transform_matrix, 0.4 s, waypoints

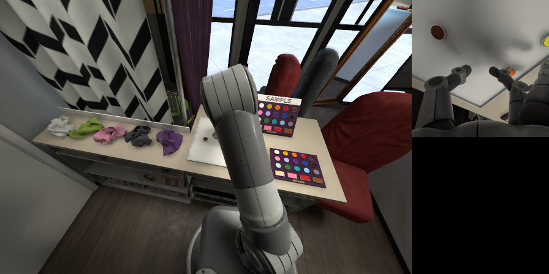R 586 110 66, 1 -3 -100, 51 -86 3, 38, tips 0 -32 176, 30 124 157, 0 30 178, -30 124 157. Base. Camera 15 165 771, 62 6 -78, 10 -99 0
matrix: 0.860 0.511 0.011 0.586 0.511 -0.859 -0.029 0.110 -0.005 0.031 -1.000 0.066; gripper: 0.038; thumb: 0.000 -0.032 0.176; index: 0.030 0.124 0.157; middle: 0.000 0.030 0.178; ring: -0.030 0.124 0.157
base: 0.000 0.000 0.000

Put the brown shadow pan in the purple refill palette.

matrix: 0.860 0.511 0.010 0.596 0.511 -0.859 -0.021 0.216 -0.002 0.023 -1.000 0.062; gripper: 0.039; middle: 0.000 0.029 0.178; ring: -0.030 0.125 0.157
